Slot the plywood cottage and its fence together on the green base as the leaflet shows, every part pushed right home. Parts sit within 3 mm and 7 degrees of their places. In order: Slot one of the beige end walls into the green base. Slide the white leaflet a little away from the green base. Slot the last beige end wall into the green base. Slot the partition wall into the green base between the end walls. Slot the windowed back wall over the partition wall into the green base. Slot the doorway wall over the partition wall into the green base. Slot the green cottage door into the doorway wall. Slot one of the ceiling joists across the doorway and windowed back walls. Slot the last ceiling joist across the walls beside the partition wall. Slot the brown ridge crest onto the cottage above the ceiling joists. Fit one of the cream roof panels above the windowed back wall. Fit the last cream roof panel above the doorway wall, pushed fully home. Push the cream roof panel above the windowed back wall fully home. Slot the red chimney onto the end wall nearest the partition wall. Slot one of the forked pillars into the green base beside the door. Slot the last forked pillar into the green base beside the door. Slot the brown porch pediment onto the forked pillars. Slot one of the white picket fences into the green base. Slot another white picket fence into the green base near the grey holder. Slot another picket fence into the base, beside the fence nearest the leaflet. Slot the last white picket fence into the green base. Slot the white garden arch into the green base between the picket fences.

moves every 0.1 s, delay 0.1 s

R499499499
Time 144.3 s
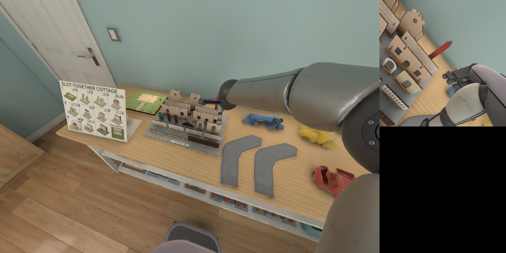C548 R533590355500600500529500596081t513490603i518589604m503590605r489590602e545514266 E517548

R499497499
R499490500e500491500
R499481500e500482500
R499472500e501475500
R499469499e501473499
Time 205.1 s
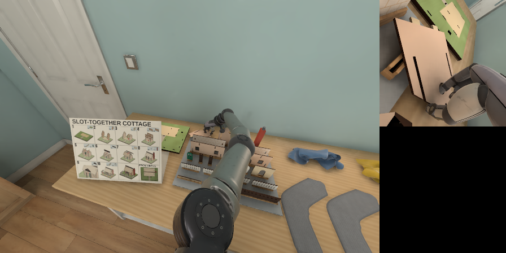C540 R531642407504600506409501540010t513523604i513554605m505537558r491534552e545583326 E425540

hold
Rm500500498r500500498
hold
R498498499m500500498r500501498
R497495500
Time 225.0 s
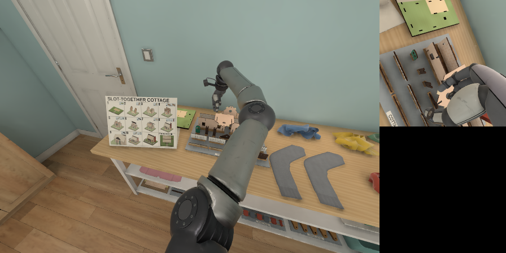C540 R533587393503587451492549587019t512517604i512562605m505536562r491534555e544548321 E425540

R489506494492477498500
R489506494492478497500
R489506494492478497500
R489507495493477496500
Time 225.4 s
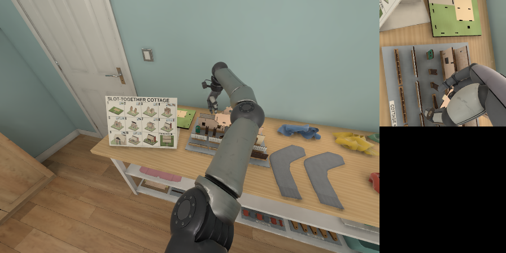C540 R530589391519582445471558576019t512517604i512562605m505536562r491534555e540550325 E425540

R489507495493477496500
R490508495493477495500
R490508495494477495500
R490508495494477495500
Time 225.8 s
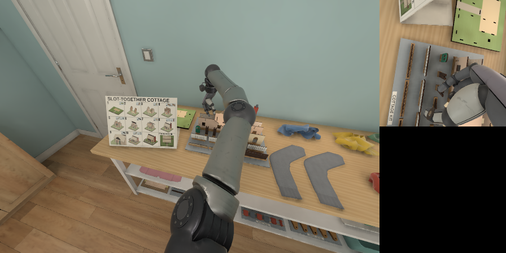C540 R527591390538575446455566561019t512517604i512562605m505536562r491534555e535551328 E425540

R490508495495477494500
R490509495495477494500
R491509495495477493500
R491509495495478493500
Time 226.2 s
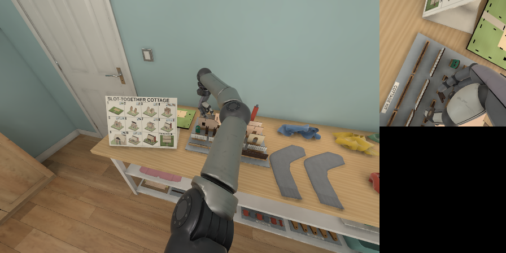C540 R525594389557569455446572542019t512517604i512562605m505536562r491534555e533552329 E425540

R491509495496478493500
R491510495497477493500
R491510496497477493500
R492510496498477492500e501502500
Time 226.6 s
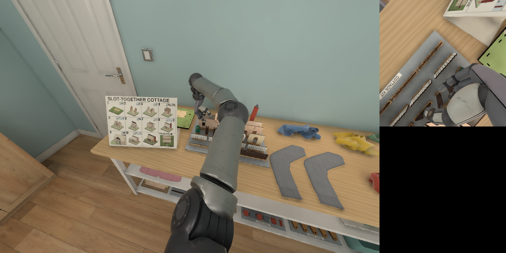C540 R523597388573562469443579523019t512517604i512562605m505536562r491534555e532552330 E425540

R492510497498477492500
R493510497499477492500
R493510497500477492500
R494510497500478492500
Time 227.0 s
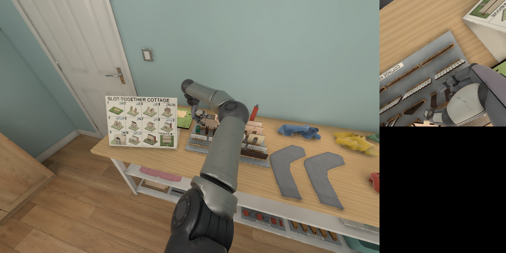C540 R521601388584553490447585505019t512517604i512562605m505536562r491534555e532552330 E425540

R494510497500479493500
R495509498500481494500
R497506499501487496500
hold
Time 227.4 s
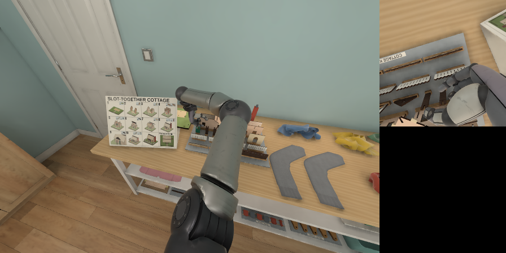C540 R519604388588546512455589493019t512517604i512562605m505536562r491534555e533550329 E425540

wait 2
R499499499
hold
Rt501499500i500502500
Rt500494501i501508501m499501508
Rt500484501i503517501m498512529
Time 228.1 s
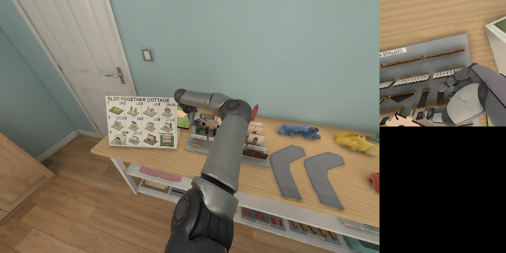C540 R519605388588544517457590491020t512517604i512562605m505536562r491534555e534550328 E425540

Rt500477500i505523500m497537541
Rt501478498m499549534
Ri505511498m501538516
Ri503505498m503524502
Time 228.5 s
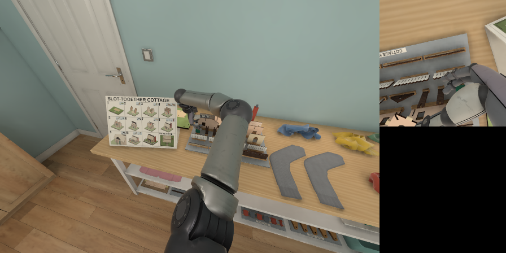C540 R519605388588544517457590491073t513494604i517585605m503573605r491534555e534550328 E425540

Rt500497499i502503499m502511499
hold
hold
hold
hold
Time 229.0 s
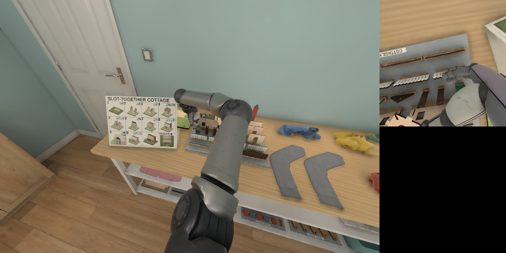C540 R519605388588544517457590491081t513489603i520589604m505590605r491534555e534550328 E425540

B497501500
B486503500
B471507500
R504498497500500500500 B458511500
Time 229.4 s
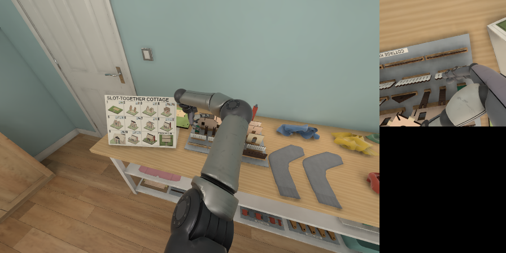C540 R519605388588544517457590491081t513489603i520589604m505590605r491534555e534550328 E426540

B450513500
B448513500
B453512500
B463510500
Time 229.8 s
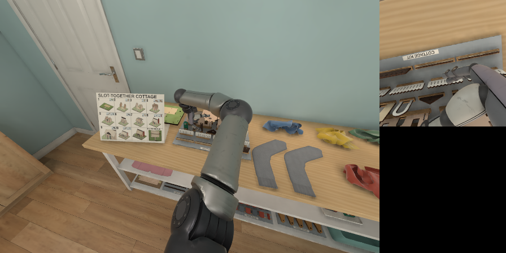C540 R518605388588544517457590491081t513489603i520589604m505590605r491534555e531550330 E425540

B477506500
hold
hold
hold
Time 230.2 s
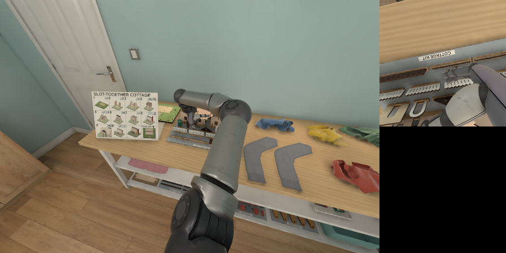C540 R518605389588544517457590491081t513489603i520589604m505590605r491534555e532550329 E425540

hold
hold
hold
hold
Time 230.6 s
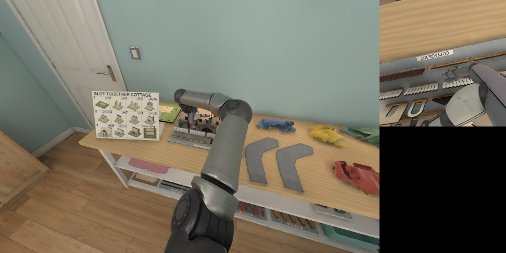C540 R519605388588544517457590491081t513489603i520589604m505590605r491534555e533550329 E425540

hold
hold
hold
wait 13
R499502499501495498500t500513501i500489501m500492500
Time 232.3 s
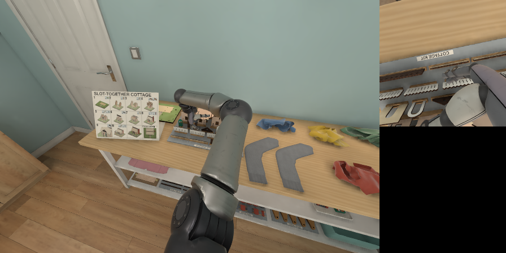C540 R519605388588544517457590491081t513489603i520589604m505590605r491534555e534550329 E425540

R498504499501489496500t500517501i500484501m500487500
R497507499502483494500t500516501m500487500
R496509500502480493500t500513500i500488500m500488500
R497511501503478493500t500513500i500488500m500488500
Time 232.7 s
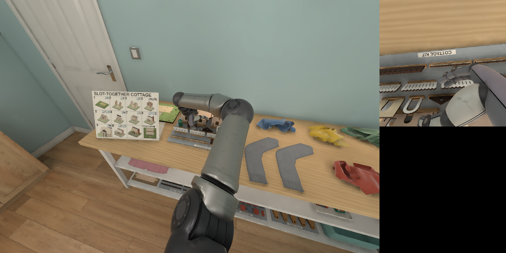C540 R518607389587539529463592487058t513505604i520574605m505577605r491534555e534549328 E425540

R498511502503478493500t500513500i500488500m500488500
R498511502504477493500t500512500i500488500m500488500
R498510503505477493500t500510500i500490500m500488500
R499510504505477494500t500502500i500495500m500490500
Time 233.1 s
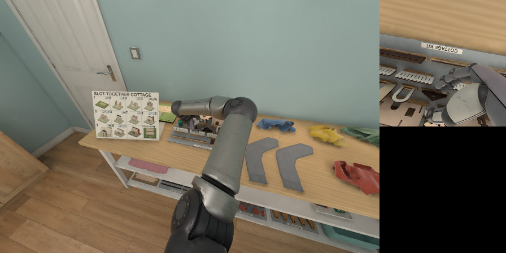C540 R517610391579530553475595483030t513519604i520560605m505563605r491534555e535547326 E425540

R500510506505477494500t500502500i500496500m500495500
R501510507506477495500i500499500m500500499
R501510508506477495500t500508498i500495499m500498499r500500499
R502509510506477495500t500501500i500499500m500499500r500500501
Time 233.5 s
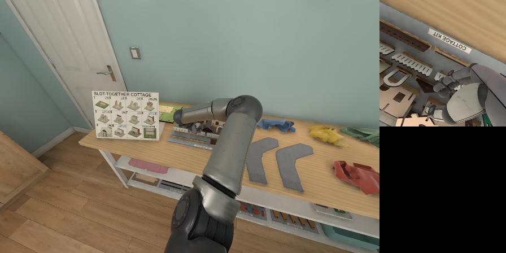C540 R517614394563521575487598484021t513522604i520555605m505557605r491534555e537544324 E425540

R503509512507477496500t500507498i500496499m500495499r500500499
R504508515507477496500t500498501i500502501m500499501r500500501
R505507517507478497500t500503500i500499500m500499500r500500499
R505505517506481497500t500497501i500502500m500501501r500500501
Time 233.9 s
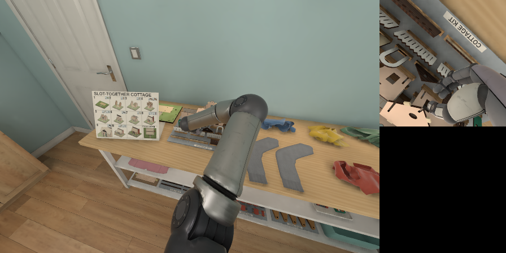C540 R517617399541512590495599489015t513526604i520553605m505554605r491534555e539543322 E425540

R505504516505484498500i500501500
R503502510503490499500
R502500505
hold
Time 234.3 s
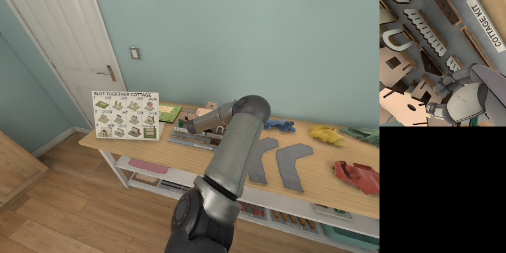C540 R518618404525506597499600494017t513524604i520554605m505554605r491534556e540543322 E425540

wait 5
R499499500
hold
hold
hold
R501499505501499500500
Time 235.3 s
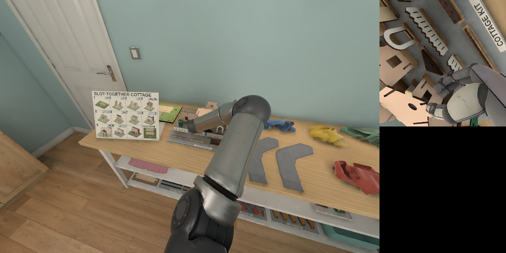C540 R519618405525506597499600494018t513524604i520555605m505554605r491534556e540543322 E425540

R502499511
R504499518
R504500521500500501500
R504500520
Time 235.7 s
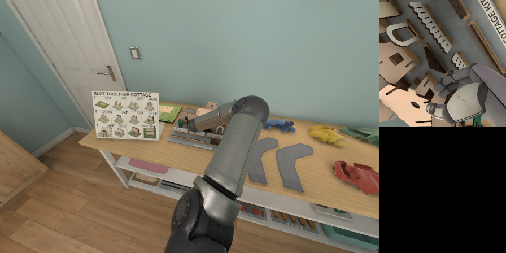C540 R519618408524505597499600495018t513524604i520555605m505554605r491534556e540544322 E425540

R504500518t500504500i500496500m500496500
R503500514t500505500i500495500m500495500
R502500510i500495500m500495500
R501499505t500504500i500495500m500495500
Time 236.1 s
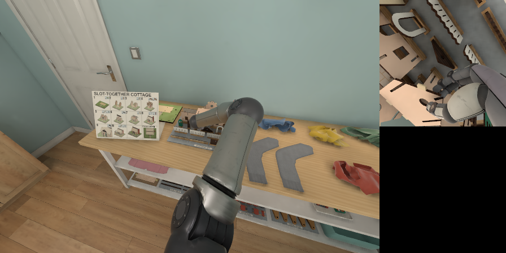C540 R521618415524506597498600495013t513527604i520552605m505552605r491534556e538546325 E425540

R500499502t500504500i500495500m500495500
Rt500504500i500495500m500495500
Rt500504500i500494500m500495500
Rt500501500i500497500m500499500
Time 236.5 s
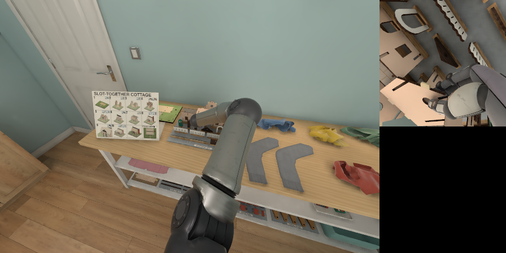C540 R521618417524506597498600495003t513531604i520546606m505546606r491534556e538547325 E425540

Rt501509497i499496498m500496498r500500499
Rt502517493i498493496m499493495r500500497
Rt503523489i498492495m499490494
Ri498491495m499491495
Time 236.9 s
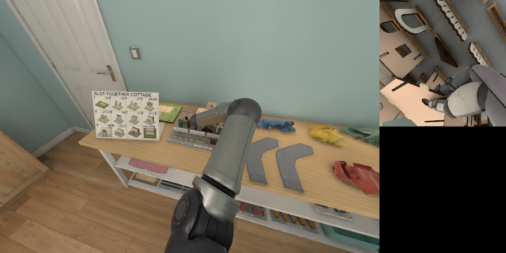C540 R521618417524506597498600495000t513532605i520544606m505544605r491534555e538547325 E425540

Rt502522490i497488495m499489495r500500498
R499496499r500500498
R499490499t502521491r500500498
R499483498498502500500
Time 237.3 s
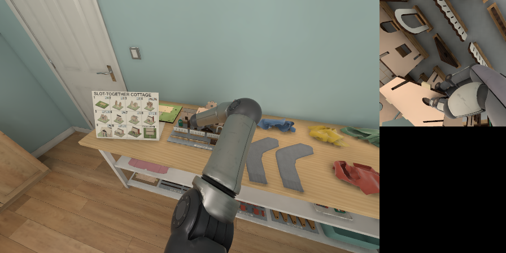C540 R521618417524506597498600495000t513533604i520544606m503544605r491534552e538547325 E425540

R499476497496505501500t503522490r500500498e495485495
R499471494493508502500
R499468489490511503500
R498468485488514504500t502523490r500501498
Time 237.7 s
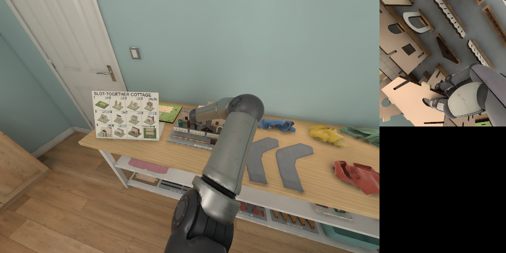C540 R521612416529510595497600491000t513532604i520544606m502543605r491534550e537542323 E425540

R498471482487515506500
R497475481486516507500
R496478480486516507500
R496481481487516508500i497488494r500501499
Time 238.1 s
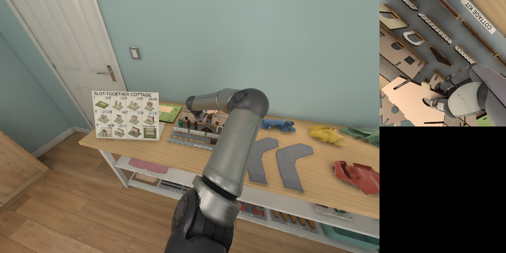C540 R522602410543526586488597477000t513532604i520544606m502543605r491535548e537538321 E425540

R495483482488516508500
R495485483488516509500
R494487484488516509500
R494488486489515510500
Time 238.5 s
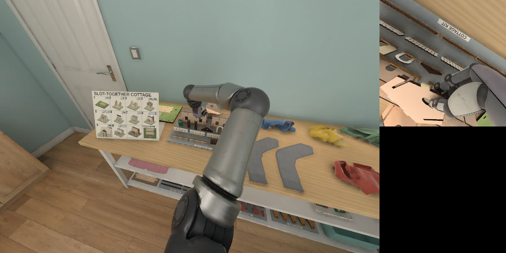C540 R521597404555543572473590467000t513532605i521543605m502543605r491536547e537537320 E425540

R495489488490515510500
R496491490492512508500
R497495494
hold
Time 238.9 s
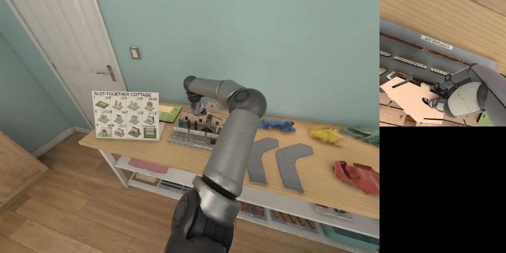C540 R519594399560558555457582462000t513532605i522542605m502543605r491536547e536539322 E425540

Ri495489495m502489494
hold
hold
Rt501524489m501491495 B502499500
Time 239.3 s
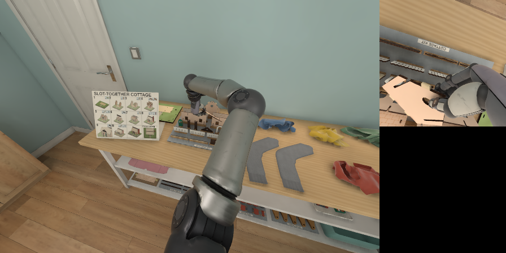C540 R519593398561559553455580461000t513532605i519544605m504543605r491536547e536539322 E425540

B507496500
Rt501523489m500492496 B514491500
Rm498494497 B522485500
B529481500
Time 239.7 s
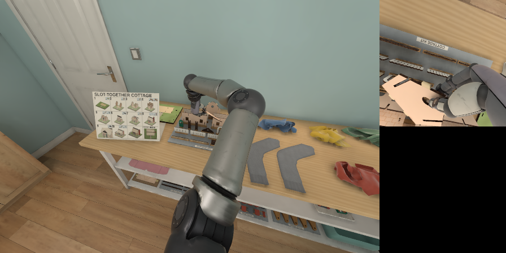C540 R519593399561559553455581462000t513532605i518544605m507543605r491536547e535539323 E425540

B535477500
Rm498491495 B541473500
B546470500
B550467500
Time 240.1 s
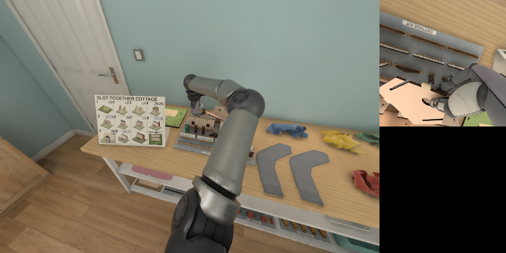C540 R519593399561559553455581462000t512533604i518544605m506545606r491536547e535539323 E425540

B554465500
B556463500
B558462500
Ri499488495m498489494 B558462500
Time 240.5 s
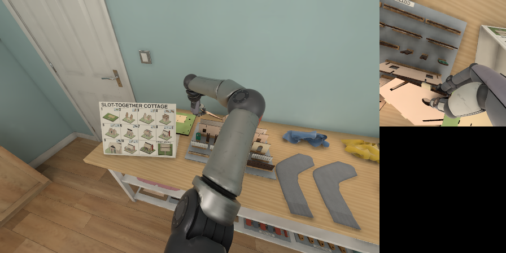C540 R519593398561559553455581461000t512533604i518544605m506545606r491536547e535539322 E425540

B558462500
B557463500
Rt503522490i498487494m502488493 B555464500
B551466500
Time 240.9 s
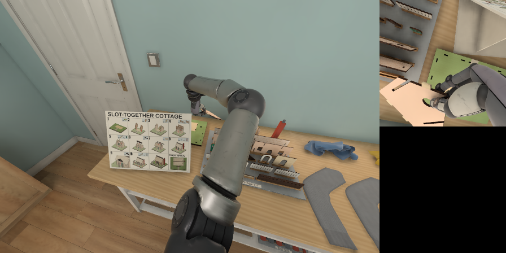C540 R519593398561559553455581461000t512533604i519544606m501544605r491536547e536539322 E425540

B547469500
Rm497490495 B542473500
B536476500
B530480500
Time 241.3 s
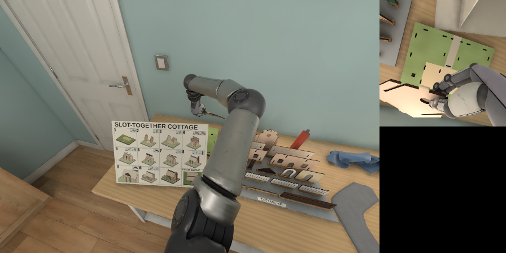C540 R519594398561559553455581461000t512532604i523541605m508545606r491536547e536539321 E425540

Rm498488493 B524485500
B517490500
B509494500
Rt505523489
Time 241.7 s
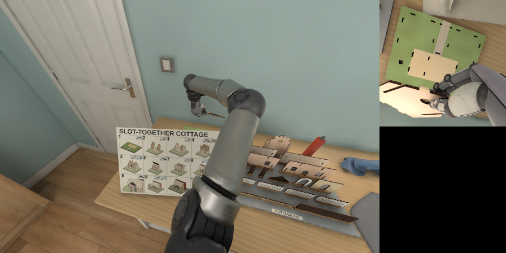C540 R519594398561559553455581461000t511533604i523541604m507545606r491536547e536539321 E425540

hold
hold
hold
Rt506523489i494490495
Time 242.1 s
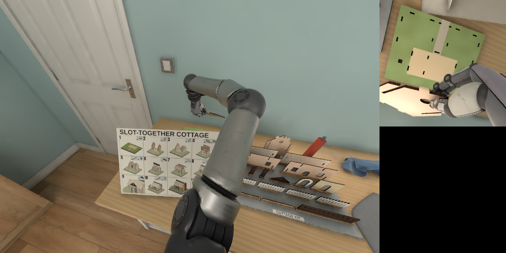C540 R519593398561559553455581462000t512533604i523541604m507545606r491536547e535539322 E425540

hold
hold
R498497496498504502500
R496495494496508505500
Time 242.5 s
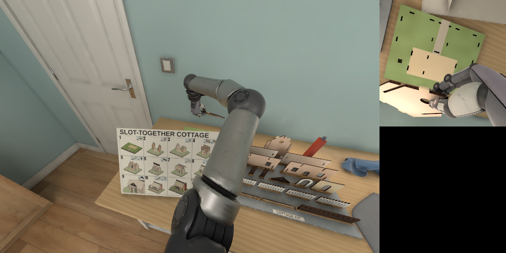C540 R519593398561559553455581461000t512532604i522541605m507545606r491536547e536539322 E425540

R493493493494512508500t507524489
R491493493493515510500
R490493493493516512500
R490494495493517513500
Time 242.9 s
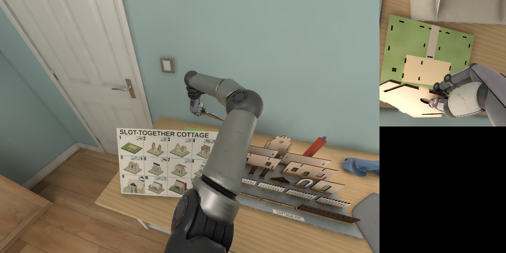C540 R517592396561567542444574463000t513532604i522541605m507545606r491536547e535540323 E425540

R490494496494517513500
R489495498495517513500
R489496499496517514500
R488497501497517514500
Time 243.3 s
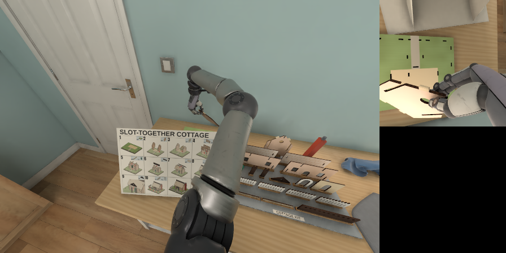C540 R514591394557579524427562471000t513532604i522541605m507545606r491536547e533543325 E425540

R488498503498517515500
R488500504498517515500
R488502506499517515500t507524489i494488494m497487493
R487503507500517515500
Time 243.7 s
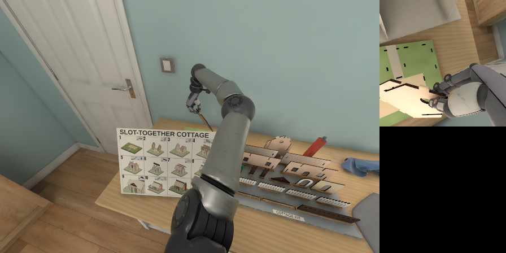C540 R510590395545588511413547485000t513532604i522541605m507545606r491536547e533546327 E425540

R487505508501516515500
R487508509502516515500t506525488i499489495m500491494
R488512510503516516500t502524488m501495497
R489516511503516516500t497521489i500487494m501498499
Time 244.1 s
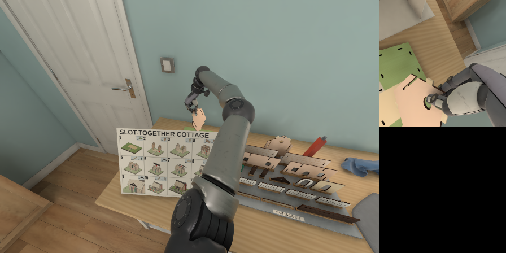C540 R505593398530595504405530504000t521535604i517545606m504537602r491536547e535549327 E425540

R492521509503514514500t494520490i497483492m501499500
R494523507503512512500t493519491i496482492m500499500
R496522504503509509500
R498518502503506507500t492519491i498483493
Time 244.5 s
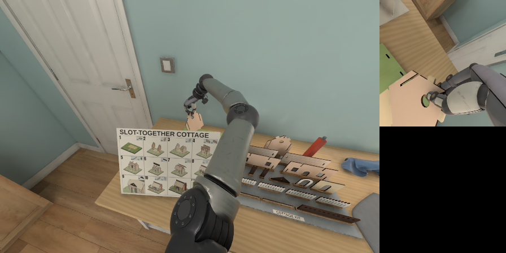C540 R501600401514599503403513521000t522536603i518546606m505538602r491536547e539553327 E425540

R499511500
R499505499501502502500t491520490m500499499
hold
Rt491520490
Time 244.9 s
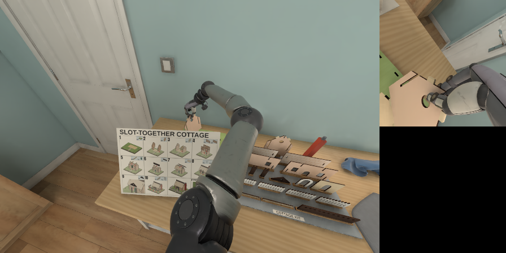C540 R501605402508600505404506527000t520536604i518546606m505539603r491536547e542555326 E425540

Rt490519490
hold
R499499499500499500500
R499499499500497501500
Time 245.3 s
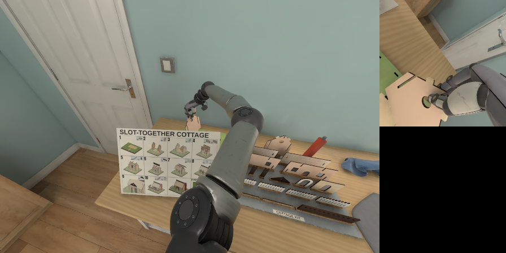C540 R501605402507600505404506527000t518535604i518546606m505541604r491536547e542554325 E425540

R499499500499494501500t492520490i499485493m499494497
R500500500499492502500
R500500500499491503500i499487494m499490495
R500500499499490503500t501520491i499489495m499487493
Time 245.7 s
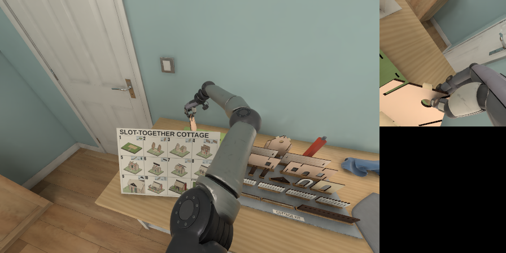C540 R501605402506600504403505522000t509534603i518543605m505546606r491536547e541556327 E425540

R500500499499489503500t507518493i499493497m499485492
R500500499499489504500t510517494i500497499m498484491
R500500499499489504500t512517494m499483490
R500500499499489504500
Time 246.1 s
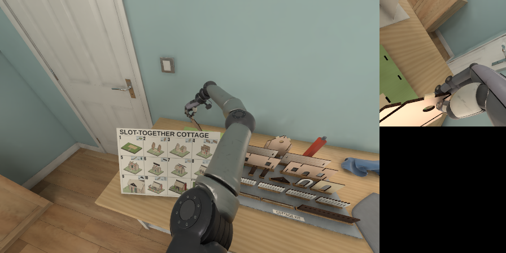C540 R501605402501600504400501510000t502536602i518539604m504547607r491536547e539560329 E425540

R500500499499488503500t512518493i499495497
R500501500499488503500
R500501500499488503500t512518492i498494497
R500500500499489503500
